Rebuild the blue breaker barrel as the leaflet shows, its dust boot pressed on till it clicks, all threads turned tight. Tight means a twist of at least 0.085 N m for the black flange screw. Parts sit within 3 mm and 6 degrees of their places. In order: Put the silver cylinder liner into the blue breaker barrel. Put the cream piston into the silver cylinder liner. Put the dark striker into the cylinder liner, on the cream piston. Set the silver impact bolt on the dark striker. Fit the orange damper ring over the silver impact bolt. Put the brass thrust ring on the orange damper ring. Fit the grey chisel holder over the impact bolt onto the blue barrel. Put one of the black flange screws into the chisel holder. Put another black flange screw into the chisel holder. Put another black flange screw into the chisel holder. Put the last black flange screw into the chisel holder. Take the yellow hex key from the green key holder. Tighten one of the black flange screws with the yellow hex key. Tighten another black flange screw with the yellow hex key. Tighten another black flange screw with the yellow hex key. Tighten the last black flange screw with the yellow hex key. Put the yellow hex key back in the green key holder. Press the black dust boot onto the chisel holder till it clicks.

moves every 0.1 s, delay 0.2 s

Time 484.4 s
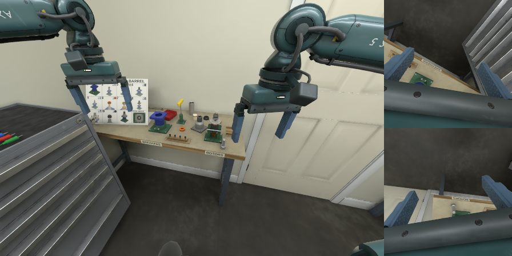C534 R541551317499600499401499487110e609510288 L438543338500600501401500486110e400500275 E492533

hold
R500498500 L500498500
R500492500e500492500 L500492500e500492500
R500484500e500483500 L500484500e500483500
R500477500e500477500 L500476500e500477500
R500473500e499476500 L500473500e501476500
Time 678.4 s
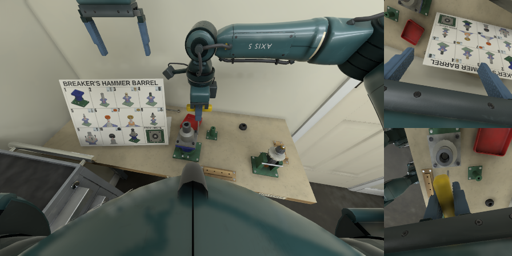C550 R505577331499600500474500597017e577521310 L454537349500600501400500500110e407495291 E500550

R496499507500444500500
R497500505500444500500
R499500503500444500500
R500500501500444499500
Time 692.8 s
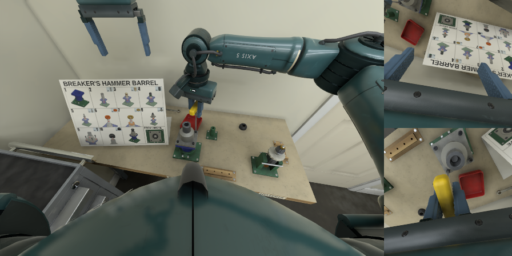C550 R503582336500600500426500568017e574529312 L454537349500600501400500500110e407495291 E500550

R500501501500557500500e500493499
R500501501500557500500
R500501501500557500500
R501501501500556500500
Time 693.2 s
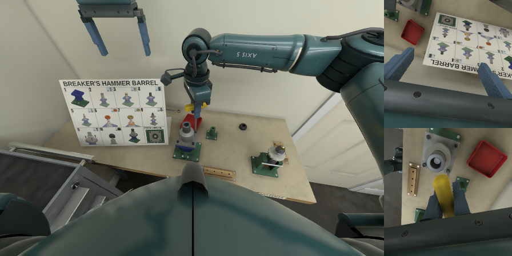C550 R503582336499600500489500599017e574527312 L454537349500600501400500500110e407495291 E500550

R501501501500556500500
R501501501500557500500
R501501500500557499500
R501501500500556499500
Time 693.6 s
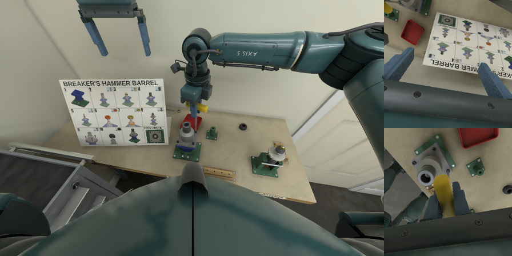C550 R503582337500600500572500569017e574525312 L454537349500600501400500500110e407495291 E500550

R502501500500556500500e499493499
R502501500500556500500
R502501500500557500500
R502501499500557499500
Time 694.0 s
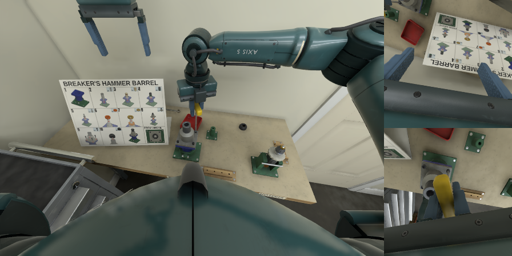C550 R503582337500600500600500495017e573523311 L454537349500600501400500500110e407495291 E500550

R502501499500556499500
R502501499500556500500e499490498
R502501499500556500500
R501501499500556499500
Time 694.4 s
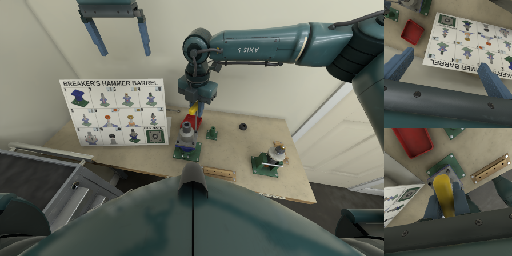C550 R504582336500600500565500424017e573520311 L454537349500600501400500500110e407495291 E500550

R501501499500553499500
R501497499500534499500
R501494500500510500500
R500493500500480499500
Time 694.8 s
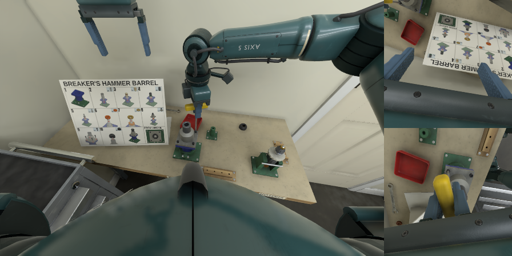C550 R504582336500600500510500401017e573517310 L454537349500600501400500500110e407495291 E500550

R500496501499457499500
R499499501499446499500
R499500502499443500500
R499500501500443500500
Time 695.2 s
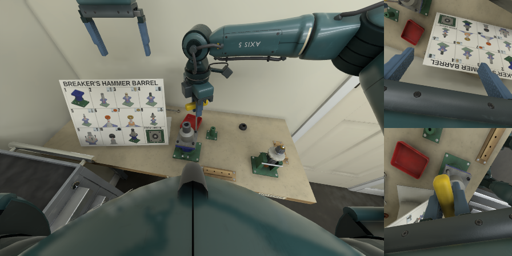C550 R504580336501600499557499418017e573518310 L454537349500600501400500500110e407495291 E500550

R499500501500444500500
R499500500500444500500
R499500500499444500500
R499500500499443500500
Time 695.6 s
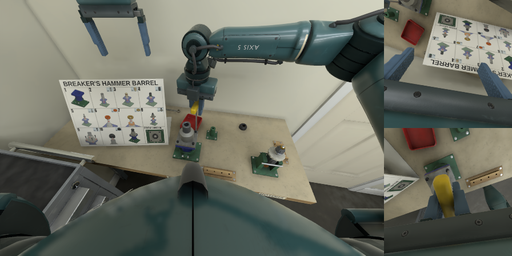C550 R504581337501600501600499495017e573522311 L454537349500600501400500500110e407495291 E500550

R498500500499443500500
R498500499500444500500
R499500499500444499500
R500499499500443499500
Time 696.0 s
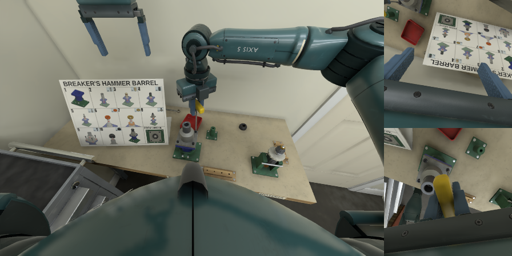C550 R503581336500600501572499570017e573524311 L454537349500600501400500500110e407495291 E500550

R499500499499444500500
R499500499499444500500
R500500499499443500500
R500500499500443500500
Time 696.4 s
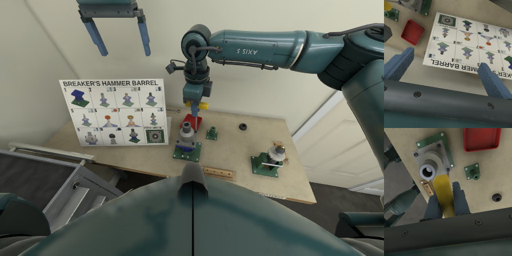C550 R503581336500600500509500600017e573527312 L454537349500600501400500500110e407495291 E500550

R500500499500444500500
R500500499499444499500
R501500499499444499500
R501500499500443499500e500500500
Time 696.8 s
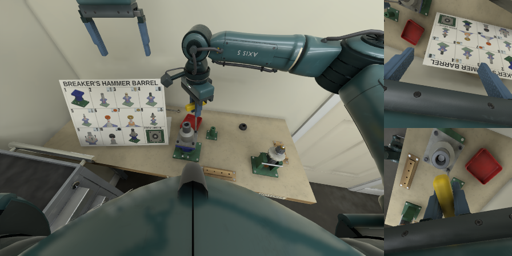C550 R503580336500600500434500575017e574529312 L454537349500600501400500500110e407495291 E500550

R501500499500443500500
R501500499499443500500
R501500500499444499500
R501500501499444499500
